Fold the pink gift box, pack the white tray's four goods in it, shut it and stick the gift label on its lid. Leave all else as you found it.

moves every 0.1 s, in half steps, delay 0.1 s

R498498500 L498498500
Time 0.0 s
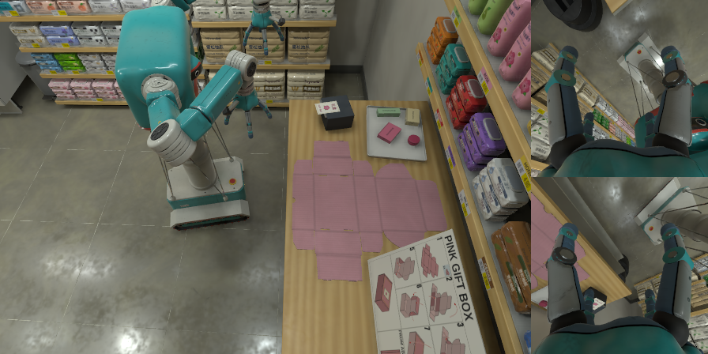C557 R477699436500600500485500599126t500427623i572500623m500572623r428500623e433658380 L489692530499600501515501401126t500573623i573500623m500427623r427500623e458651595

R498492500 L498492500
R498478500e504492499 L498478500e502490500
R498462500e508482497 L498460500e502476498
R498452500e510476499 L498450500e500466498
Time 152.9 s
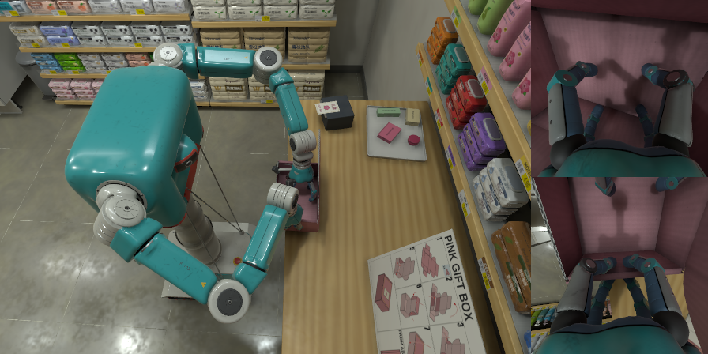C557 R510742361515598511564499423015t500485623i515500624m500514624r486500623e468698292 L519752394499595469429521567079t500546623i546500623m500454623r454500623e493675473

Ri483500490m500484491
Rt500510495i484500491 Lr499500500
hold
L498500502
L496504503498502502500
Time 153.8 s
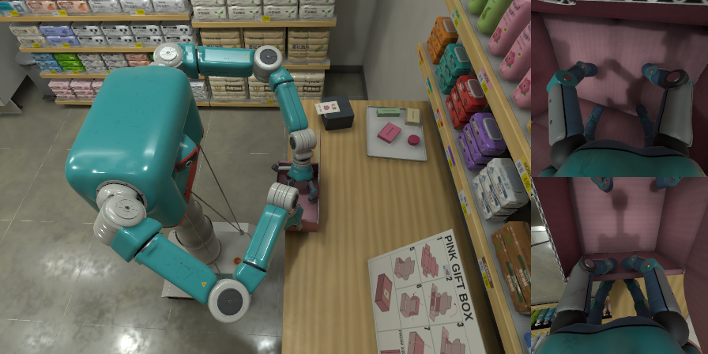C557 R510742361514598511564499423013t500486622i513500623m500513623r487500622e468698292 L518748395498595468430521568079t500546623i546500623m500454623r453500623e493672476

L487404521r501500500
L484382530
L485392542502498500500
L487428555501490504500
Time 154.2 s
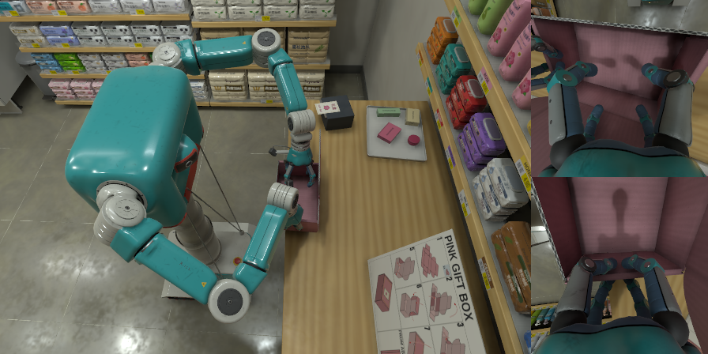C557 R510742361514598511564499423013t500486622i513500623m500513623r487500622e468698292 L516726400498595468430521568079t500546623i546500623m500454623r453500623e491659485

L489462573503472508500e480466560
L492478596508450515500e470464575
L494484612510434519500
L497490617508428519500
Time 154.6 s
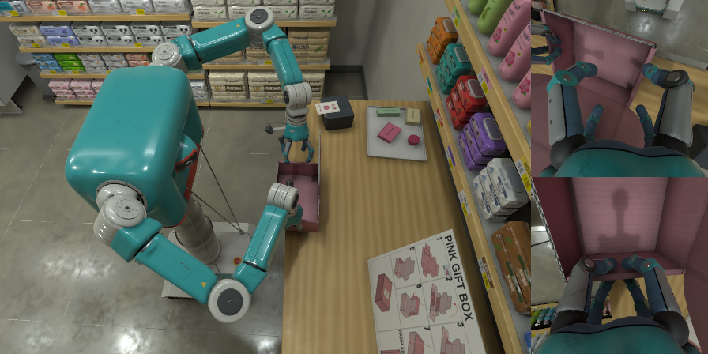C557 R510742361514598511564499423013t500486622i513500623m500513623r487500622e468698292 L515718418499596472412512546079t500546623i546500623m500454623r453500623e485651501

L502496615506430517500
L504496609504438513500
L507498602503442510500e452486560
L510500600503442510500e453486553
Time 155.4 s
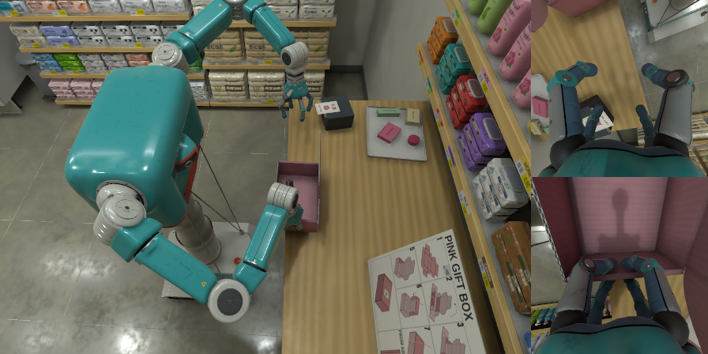C557 R510742361514598511564499423013t500486622i513500623m500513623r487500622e468698292 L519719466505597478412494453079t500546623i546500623m500454623r453500623e464648528

L522510598499436508500
L524512596499434506500e471498521
L519508573500450504500
L508500533500478502500
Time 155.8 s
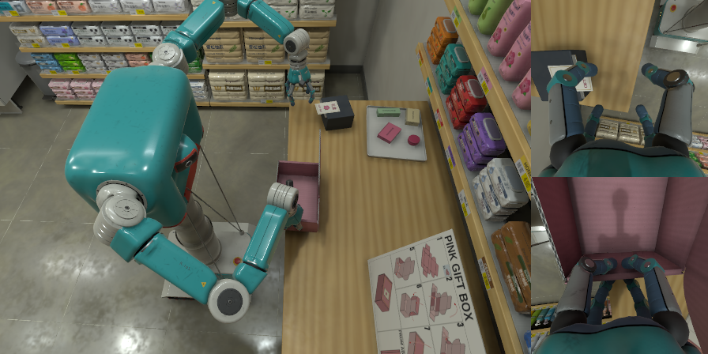C557 R510742361514598511564499423013t500486622i513500623m500513623r487500622e468698292 L524721487510598481444490417079t500546623i546500623m500454623r453500623e458648532

hold
L498498498
hold
hold
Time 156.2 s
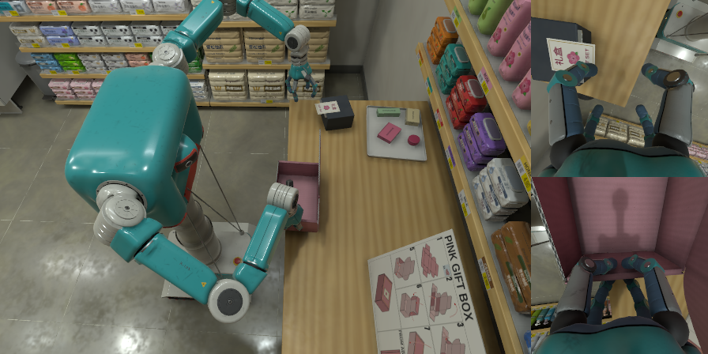C557 R510742361514598511564499423013t500486622i513500623m500513623r487500622e468698292 L525722489510598482449489415079t500546623i546500623m500454623r453500623e458648532

hold
R496494500
hold
hold
hold
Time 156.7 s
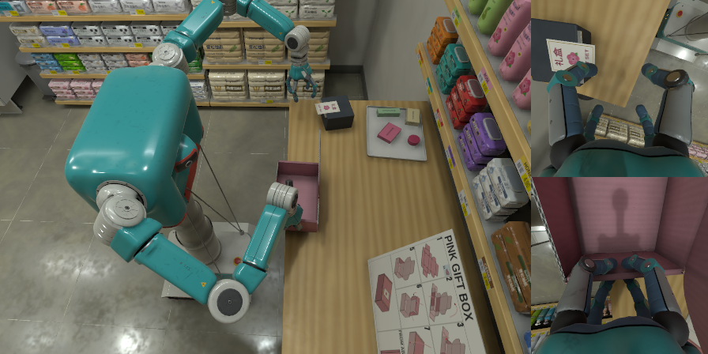C557 R510741361514598511564499423013t500486622i513500623m500513623r487500622e468698292 L525722489510598482449489415079t500546623i546500623m500454623r453500623e458648532

R528496500500498500500
R557496497
R563496498500496500500 L498498500
R557496497
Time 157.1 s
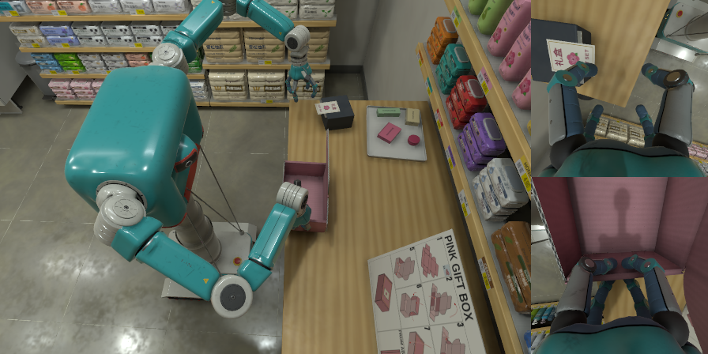C557 R520742360513599511566499425013t500487622i513500623m500513623r487500622e471695295 L525722489510598482449489415079t500546623i546500623m500454623r453500623e458648532

R549494496502498498500
R545496498502498498500
R540496499500498498500
R534496498500498498500
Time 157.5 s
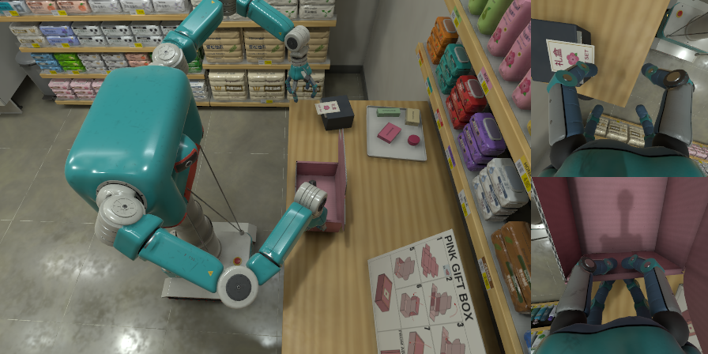C557 R530742360513598511567499426013t500487622i513500623m500513623r487500622e474693300 L525722489510598482449489415079t500546623i546500623m500454623r453500623e458648532

R529496498
R522496499
R516496500
R512496500
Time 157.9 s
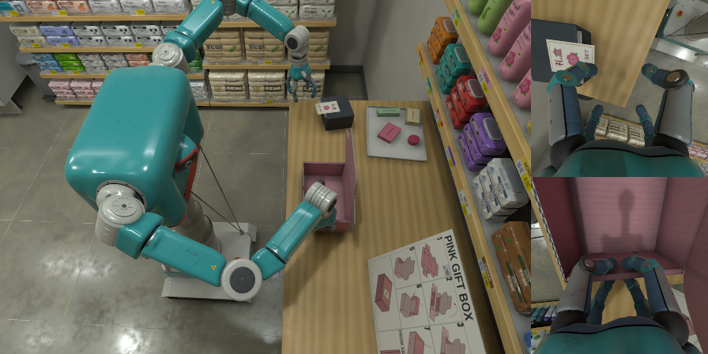C557 R536741360514598511567499426013t500487622i513500623m500513623r487500622e476692303 L525722489510598482449489415079t500546623i546500623m500454623r453500623e458648532

R506496499500498500500
hold
hold
hold
Rt500505498i492500496m501492496r508500496
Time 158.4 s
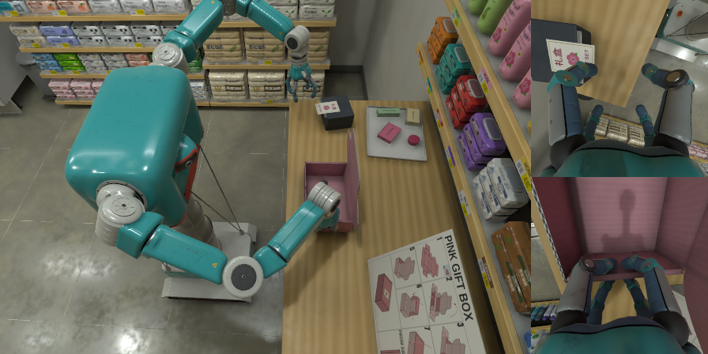C557 R537741359513598511568499427013t500487622i513500623m500513623r487500622e477691304 L525722489510598482449489415079t500546623i546500623m500454623r453500623e458648532

Rt500501500i499500500m500499500r501500500
Rt500499500i501500500m500502500r498500500
Rt500497500i503500500m500503500r497500500
Rt500496499i504500499m500504499r496500499
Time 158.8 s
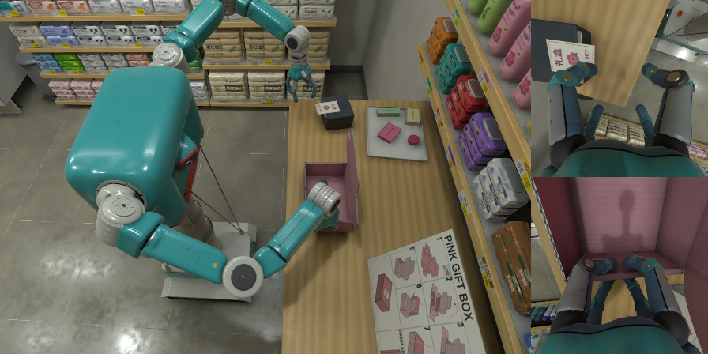C557 R537741359514598511568499427016t500485623i515500623m500515623r485500623e476691304 L525722489510598482449489415079t500546623i546500623m500454623r453500623e458648532

Rt500491500i509500500m500509500r491500500
Rt500487500i514500500m500514500r486500500
Rt500490501i511500501r489500501
Ri507500500m500507500
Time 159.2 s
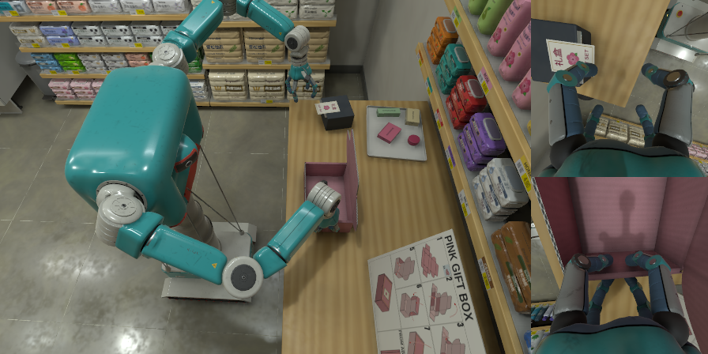C557 R537741359514598512568499427037t500474623i525500623m500524623r476500623e476691304 L525722489510598482449489415079t500546623i546500623m500454623r453500623e458648532

hold
hold
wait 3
R498488500
R498476500
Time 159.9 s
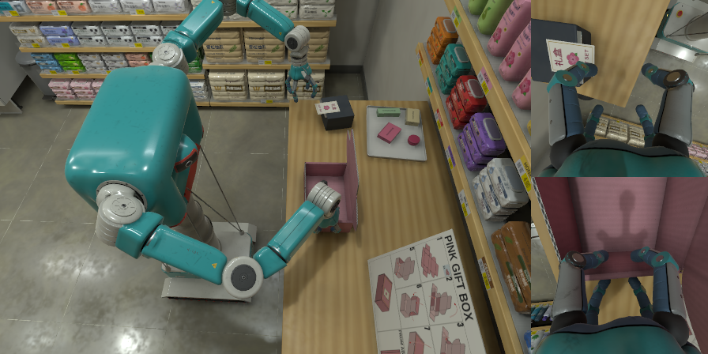C557 R537741359514598512568499427044t500471623i529500623m500529623r471500623e477691304 L525722489510598482449489415079t500546623i546500623m500454623r453500623e458648532

R498458500500502500500
R496442500
R488436486502502500500
R474442465504502502500e489486462
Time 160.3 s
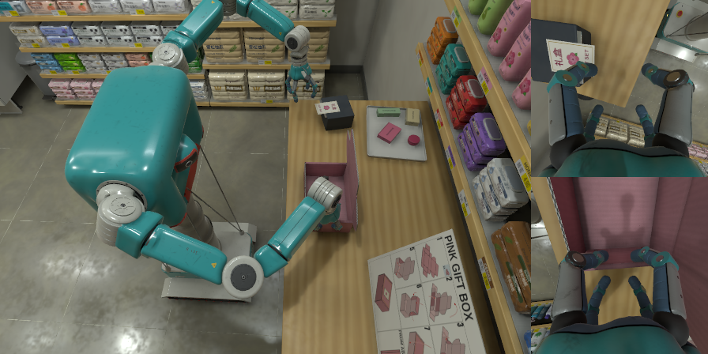C557 R536731359514598512567499426044t500471623i529500623m500529623r471500623e477686301 L525722489510598482449489415079t500546623i546500623m500454623r453500623e458648532

R456448430505500507500
R433452393508498513500 L498496500
R423454373508498513500
R425462378508500513500
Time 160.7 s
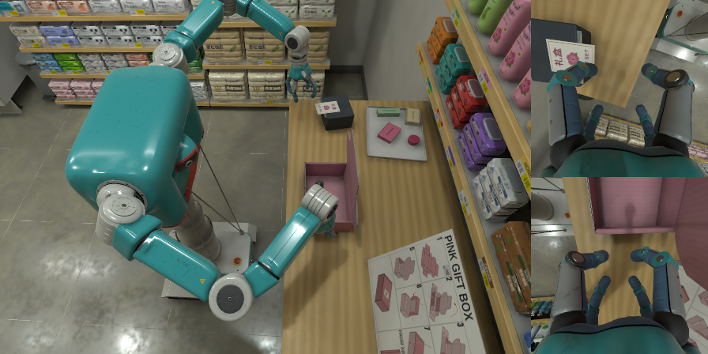C557 R525721341507598517567507426044t500471623i529500623m500529623r471500623e466683282 L525722489510598482449489415079t500546623i546500623m500454623r453500623e458648532

R441472408507500511500
R466484449503498506500
R486492480501498504500
hold
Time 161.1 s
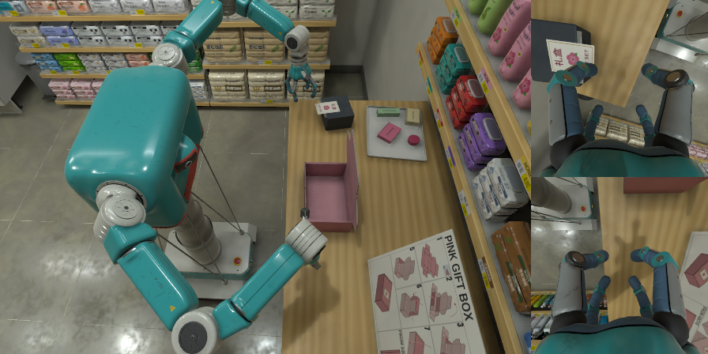C557 R514716324501598521567515427044t500471623i529500623m500529623r471500623e457681272 L525722489510598482449489415079t500546623i546500623m500454623r453500623e458648532

hold
hold
B504500497
B515500488
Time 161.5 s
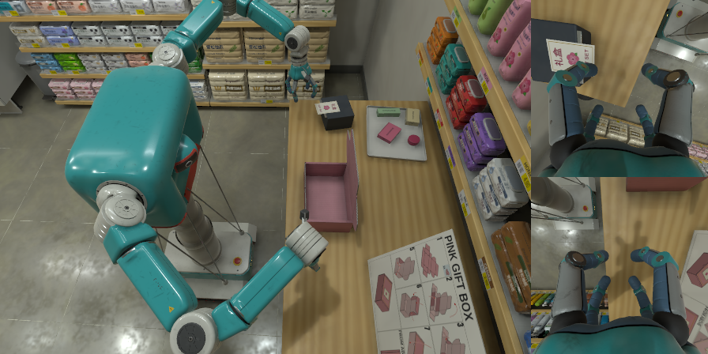C557 R514716324501598521567515427044t500471623i529500623m500529623r471500623e458681272 L525722489510598482449489415079t500546623i546500623m500454623r453500623e459648532

R502500498 B529499476
B541499466
R504502497 L506500497 B550499459
R500498500500502500500 B554498456
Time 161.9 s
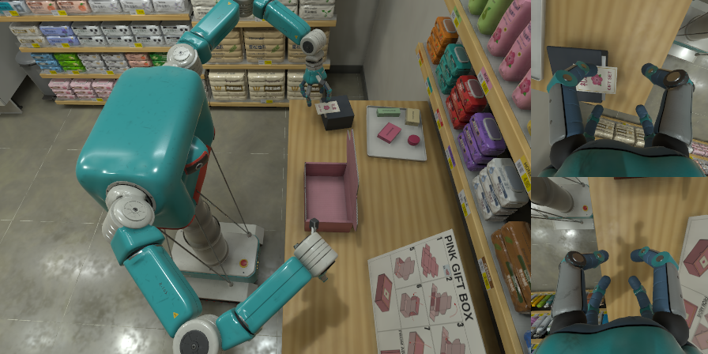C557 R522716314502598521561515422044t500471623i529500623m500529623r471500623e461681265 L546722477508598481442489419079t500546623i546500623m500454623r453500623e489648525

L500498498 B553497459
B547496468
B536495482
R496494503 L493496505 B522494498
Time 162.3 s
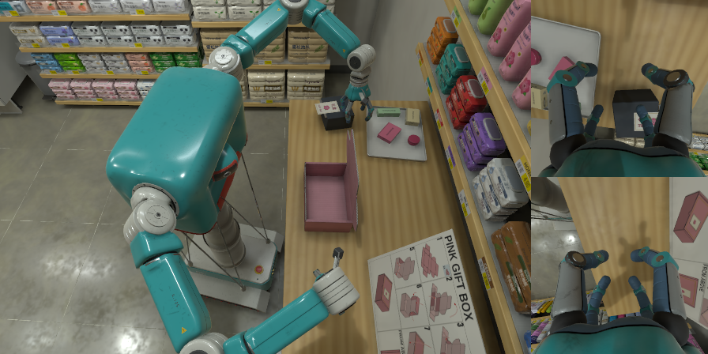C557 R530716295505598520547515413044t500471623i529500623m500529623r471500623e461681258 L579722453505598480430489429079t500546623i546500623m500454623r453500623e527648510

hold
hold
hold
hold
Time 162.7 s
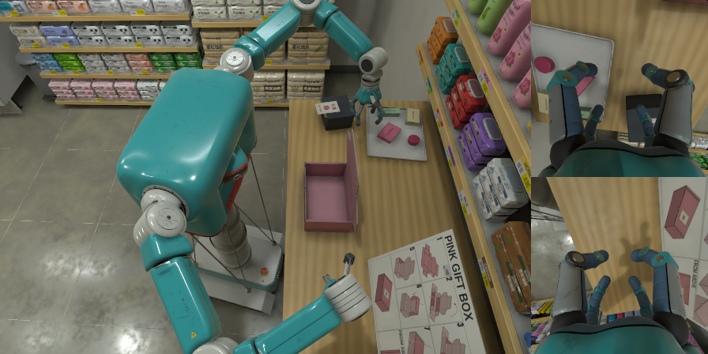C557 R534715296506598520548515414044t500471623i529500623m500529623r471500623e467681257 L580722455506598480431489428079t500546623i546500623m500454623r453500623e525648512

hold
hold
hold
hold
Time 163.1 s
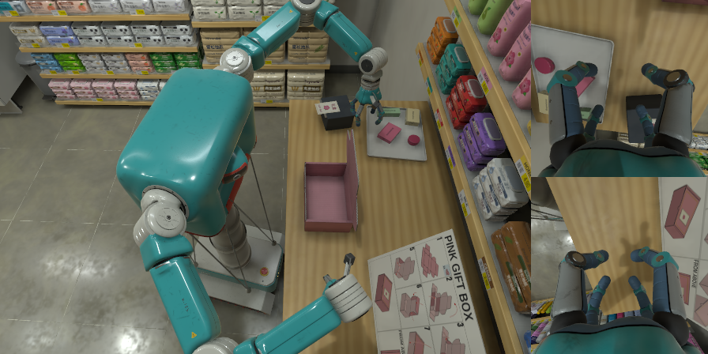C557 R535716296505598520548515414044t500471623i529500623m500529623r471500623e467681257 L580722455506598480431489428079t500546623i546500623m500454623r453500623e525648512

hold
hold
L527522509503454494500t500507500i507500500m500493500r494500500 B500500500
L557546515503410488500t500515500i515500500m500485500r485500500
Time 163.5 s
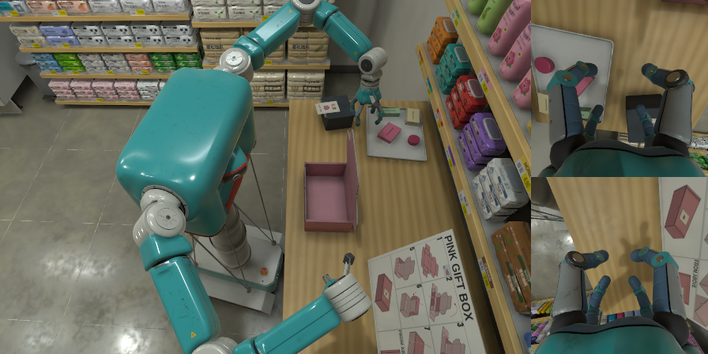C557 R534716296505598520548515414044t500471623i529500623m500529623r471500623e467681258 L581722455507598481435490425080t500547623i546500623m500454623r453500623e525649511

L564552516503404488500t500515500i515500500m500485500r485500500
L562550516503418492500
L559546515503442494500
L554538517502464496500
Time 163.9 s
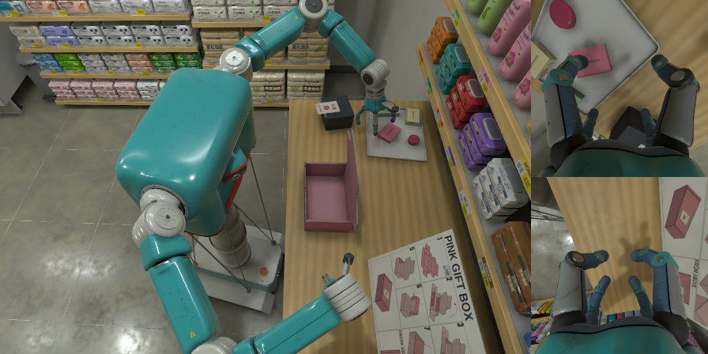C557 R535716296505598520548515414044t500471623i529500623m500529623r471500623e467681257 L596735459522597495494496400110t500562623i561500623m500439623r439500623e533654504

L552536519502484502500
L552536517501496506500
L547530514501500508500
L537522511501500508500
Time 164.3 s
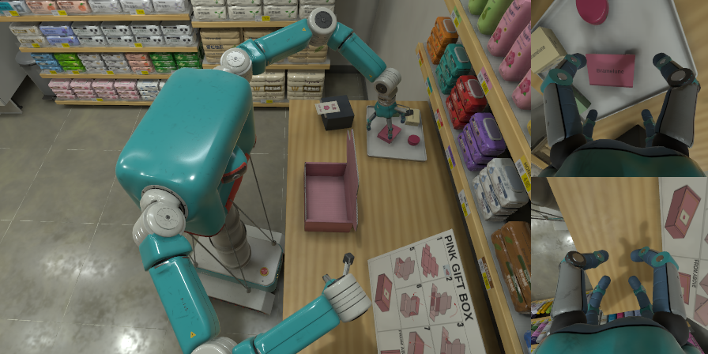C557 R535716296505598520548515414044t500471623i529500623m500529623r471500623e467681257 L608743463520598499506497400111t500563623i562500623m500438623r438500623e539663495

L519510506
hold
hold
hold
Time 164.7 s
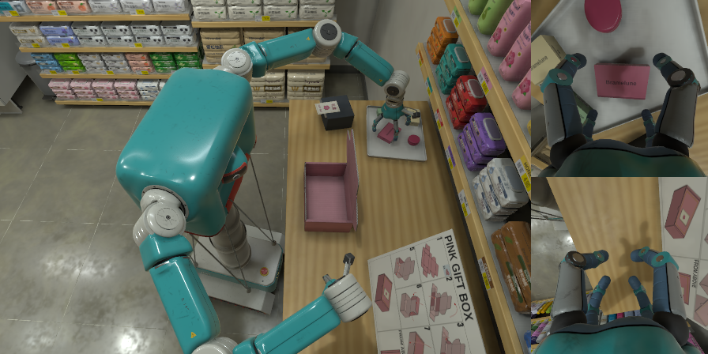C557 R535716296505598520548515414044t500471623i529500623m500529623r471500623e467681257 L611746464517598499506498400111t500563623i562500623m500438623r438500623e541665492

hold
hold
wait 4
L500506502501500504500
L504522502500500512500
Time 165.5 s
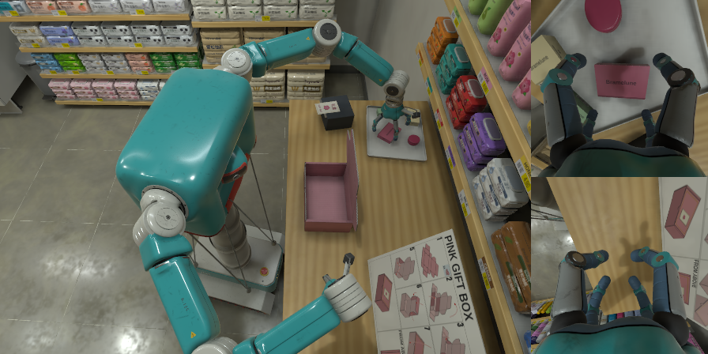C557 R534716296505598520548515414044t500471623i529500623m500529623r471500623e467681257 L612746464516599499506498400111t500563623i562500623m500438623r438500623e541666491

L506532501500498518500
L504532500502498518500
L500522500502500512500
L498512500
